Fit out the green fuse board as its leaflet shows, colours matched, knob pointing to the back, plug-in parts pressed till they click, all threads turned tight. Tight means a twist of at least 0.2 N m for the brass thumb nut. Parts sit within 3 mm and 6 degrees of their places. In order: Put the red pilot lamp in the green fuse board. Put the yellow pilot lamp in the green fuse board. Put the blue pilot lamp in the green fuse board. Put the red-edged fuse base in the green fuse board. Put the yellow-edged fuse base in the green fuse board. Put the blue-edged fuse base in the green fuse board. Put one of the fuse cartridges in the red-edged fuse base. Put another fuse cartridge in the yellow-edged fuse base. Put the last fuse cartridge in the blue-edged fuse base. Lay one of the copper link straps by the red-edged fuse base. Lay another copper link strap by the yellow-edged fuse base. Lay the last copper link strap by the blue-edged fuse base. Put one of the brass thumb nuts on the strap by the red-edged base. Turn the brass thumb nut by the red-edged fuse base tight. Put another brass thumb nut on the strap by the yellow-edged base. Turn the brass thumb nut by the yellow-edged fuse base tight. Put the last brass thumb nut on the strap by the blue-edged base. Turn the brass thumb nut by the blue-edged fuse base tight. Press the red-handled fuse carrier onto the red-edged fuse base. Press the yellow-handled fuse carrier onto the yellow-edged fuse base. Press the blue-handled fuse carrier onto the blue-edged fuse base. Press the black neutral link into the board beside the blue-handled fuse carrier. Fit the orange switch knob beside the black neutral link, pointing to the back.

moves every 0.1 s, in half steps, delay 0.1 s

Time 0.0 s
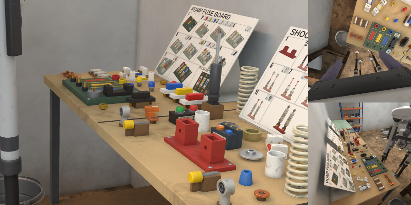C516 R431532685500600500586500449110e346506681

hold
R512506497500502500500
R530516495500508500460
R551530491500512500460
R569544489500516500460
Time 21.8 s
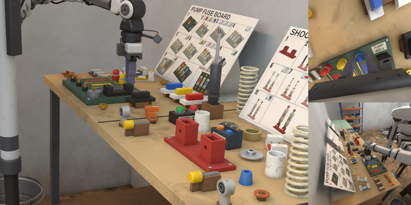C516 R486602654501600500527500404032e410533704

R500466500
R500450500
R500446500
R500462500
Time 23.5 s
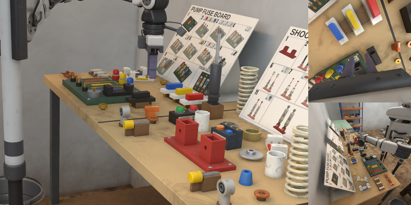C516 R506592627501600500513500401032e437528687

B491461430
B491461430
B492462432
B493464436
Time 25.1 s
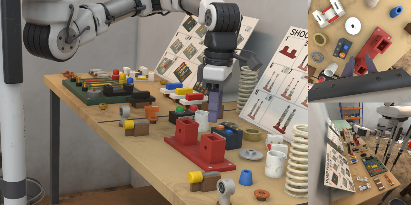C516 R540592532501600500470500405032e503528615

R525482503500466500518
R538482504500448500500
R546488506500436500500
R557496508500422500500
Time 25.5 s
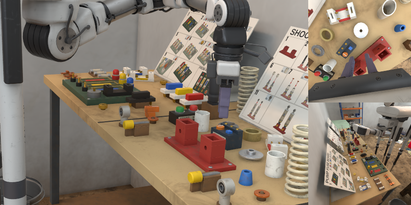C516 R548588533501600500506500400046e504525613

R565506508500410500500
R572516509500404500500
R572524509500404500500
R570530509500404498500
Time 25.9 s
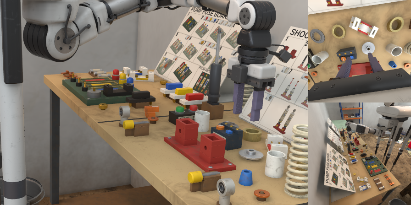C516 R561591535500600500562500421050e507523609

R567534508500408498500
R559534507500418498500
R550534505500432498500
R538532506500452500500
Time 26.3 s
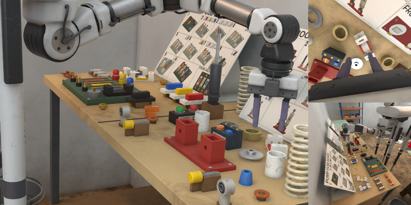C516 R575598536500600500598500480050e514526602

R529530504500472500500
R516520500500488498500
R504512501
hold
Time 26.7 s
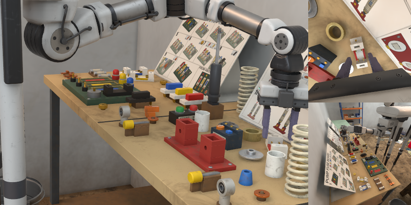C516 R579603537501600500600499493050e516529600

R500502500500500500500
hold
hold
hold
R502512500
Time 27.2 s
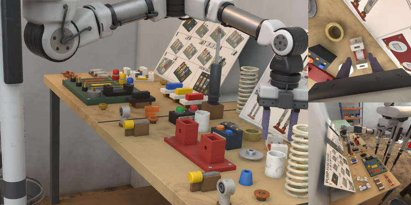C516 R579603537501600500600499493050e516529600

R502524502
R502530502
R500528500500500500460
R500518500500500500460
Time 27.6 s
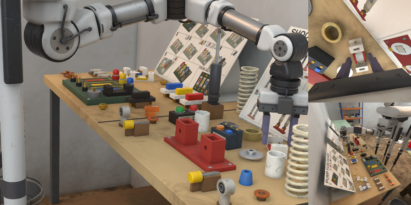C516 R580608537501600500600499493050e517532600

R500510500500500500460
hold
R500502498500500500460
R500500498500500500490
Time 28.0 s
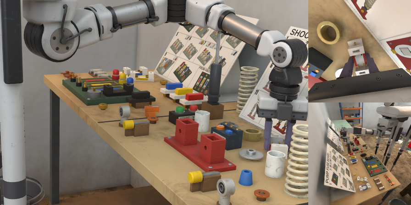C516 R580610537500600500600500493036e517532600

R500500500500500500490
R500500500500500498490
hold
R500500500500500500500
hold
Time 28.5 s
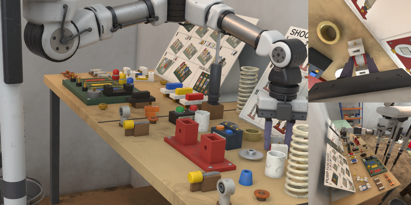C516 R580610537501600500600499493036e517532600

hold
R500478500
R496454499500498500500
R489432498500496500500
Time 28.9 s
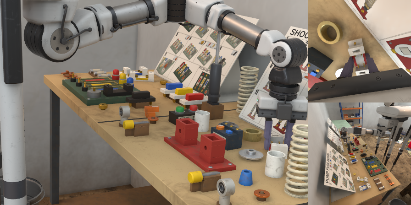C516 R580607537501600500600499493036e516530600

R480418500500494500500
R461416498500488500500e476468520
R442426496500480500500e472488533
R421452497500474502500e470498539
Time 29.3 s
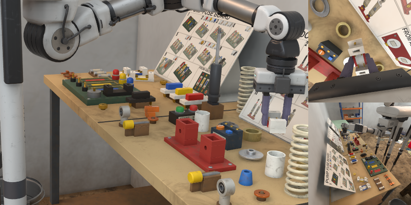C516 R573591536501600500600499501036e511523605

R409478498500470502500e464488539
R409502496500470502500e467494536
R417518496500472500500e477520536
R436528498500480500500e488530527
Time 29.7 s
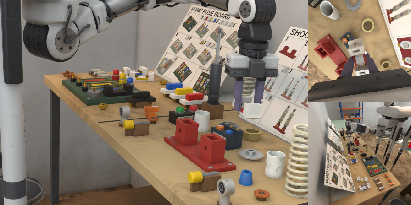C516 R555587536501600500598499522036e504524612

R457528499500488502500
R479520498500494502500
R494512499
R500506500
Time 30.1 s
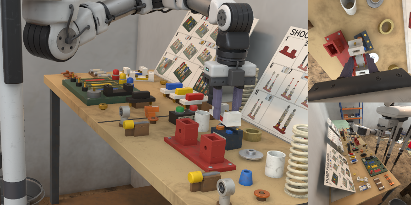C516 R547592535501600501595499530036e503526615

hold
hold
B500501501
B499503507
B497507518
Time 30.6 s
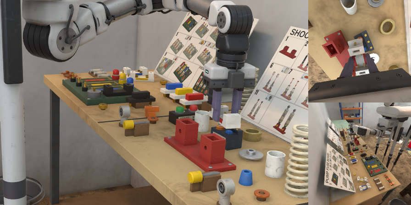C516 R547593536501600501595499530036e503527615

R498498500 B494511531
B492516543
B490520553
B488523562
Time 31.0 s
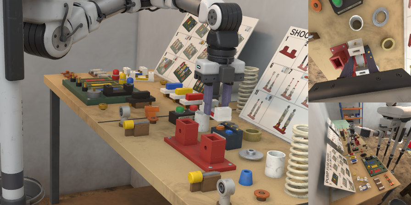C516 R542593552500600501593499538036e491527627

B486525568
B485526572
B485527573
B486526572
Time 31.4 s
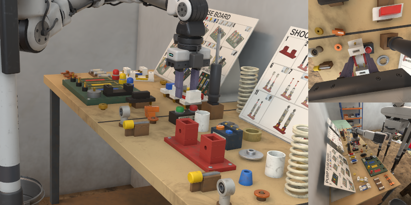C516 R523593589500600501583499555036e459527652

B487525569
B488523564
B489520555
B491516545
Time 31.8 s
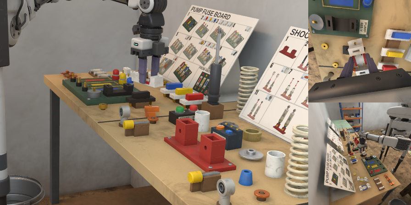C516 R497593622500600501570499572036e421527671

B493512534
B496508522
hold
hold
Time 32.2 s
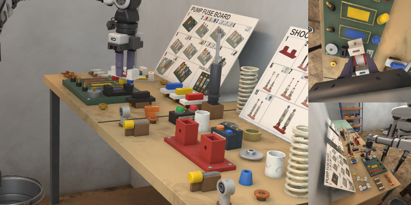C516 R480593638500600501562499579036e399527678

hold
R489492515500488500500 B500500501
R478484531500472500500
R467484546500458500500
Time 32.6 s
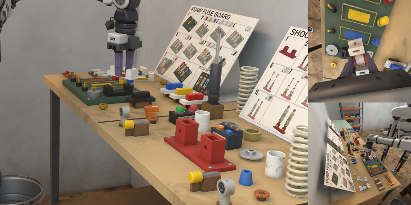C516 R480592638500600501559499581036e399526678

R460490560500448500500
R449500575500436500500
R440510583500426500500
R439520585500422500500
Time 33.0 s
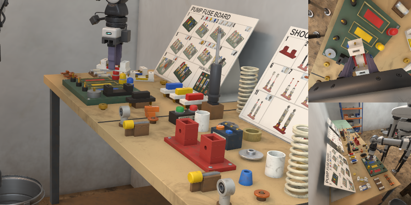C516 R471591651500600501524499597036e385523678

R442526582500426500500
R450530572500436500500
R460532560500448500500
R472530541500468500500
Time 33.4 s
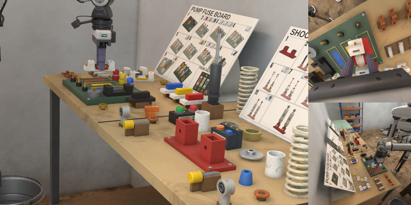C516 R458597670500600500465500594036e368524677

R481528527500484502500
R490520512
R498512502
R500504500
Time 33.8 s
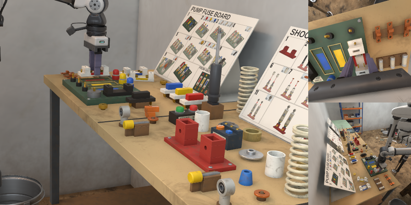C516 R455602675499600500455500589036e366526677

hold
hold
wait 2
R509506496500500498500
R515512493499502496500
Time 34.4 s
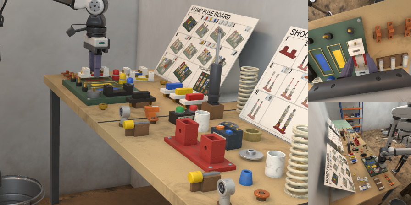C516 R455603675500600500455500589036e366526677

R511512495
R504510499
R500512500
R500516500
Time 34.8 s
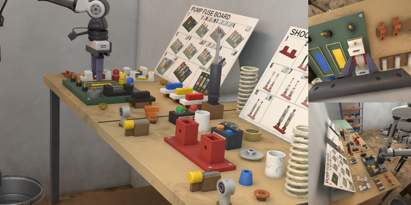C516 R457606674501600499456501590036e367528678

R500520500
R500524500
R502524500
hold
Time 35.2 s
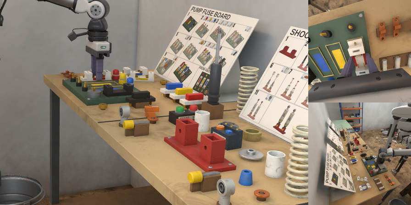C516 R457606674501600500456500590036e368528678

hold
R500514500
R500506500
R502500500
R502496500
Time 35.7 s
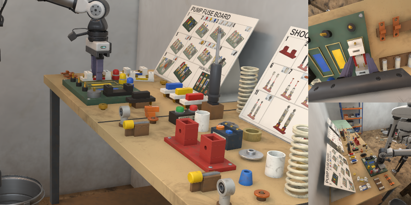C516 R457606674501600500456500590036e367528678

hold
hold
R502496500500500500510
hold
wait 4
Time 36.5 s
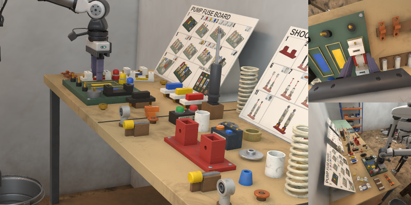C516 R457605674501600500456500590046e368527678

R500490502
R503468503
R517454513500506500504
R539456530500514500500
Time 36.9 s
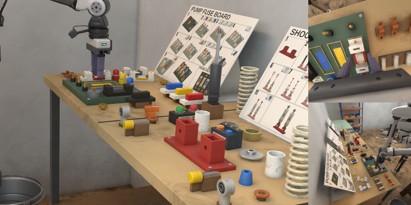C516 R457602675501600500456500590046e367526677

R564468547500520500500
R578486558500526502500
R584502563500528502500
R586512565500528500500
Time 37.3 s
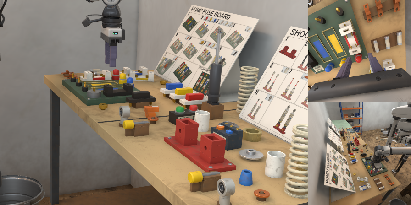C516 R469595684500600500469500595050e379526679

R583520561502528500500
R576528557502526500500
R562532548502520500500
R545532535502512500500
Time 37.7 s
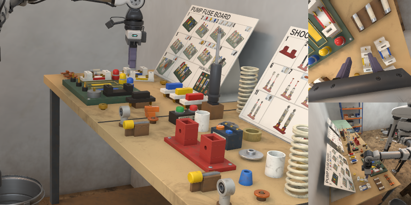C516 R487599697500600500489500599050e398534680

R527528519
R510520508502502498500
R501510504
hold
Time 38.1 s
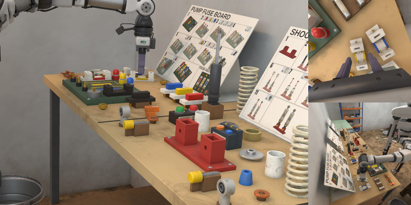C516 R493605702500600500495500600050e405538679

hold
hold
R500500500
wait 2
R503512497
R505522497500500502500
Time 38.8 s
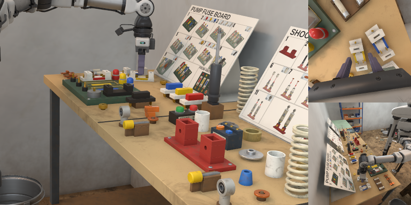C516 R493605702501600500495500600050e405538679

R503524497
R502520498500500500460
R500514500500502500460
R500508500500500500460
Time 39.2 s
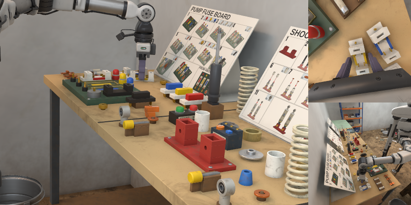C516 R494610702500600500495500600050e407541679

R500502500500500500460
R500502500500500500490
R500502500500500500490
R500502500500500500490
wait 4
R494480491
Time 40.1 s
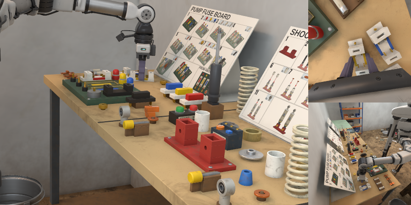C516 R494610702500600500495500600036e407541679

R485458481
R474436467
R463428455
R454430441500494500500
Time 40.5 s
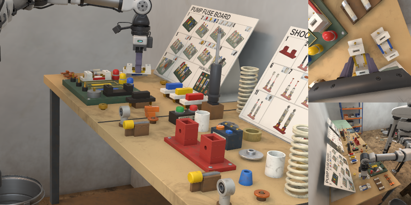C516 R490601696500600501495499600035e402536680

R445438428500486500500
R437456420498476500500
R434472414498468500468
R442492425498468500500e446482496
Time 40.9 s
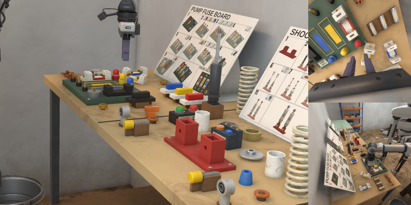C516 R478589681500600501483499598026e389525679

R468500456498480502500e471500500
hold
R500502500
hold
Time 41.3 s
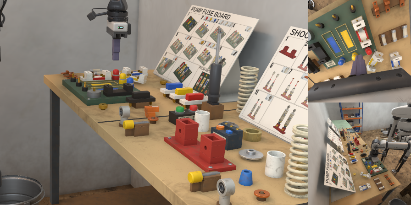C516 R472588673500600501471499596000e382523678

R500500500500502500540
R508498507498506500540
R513498513497512503540
R521504522495520505540
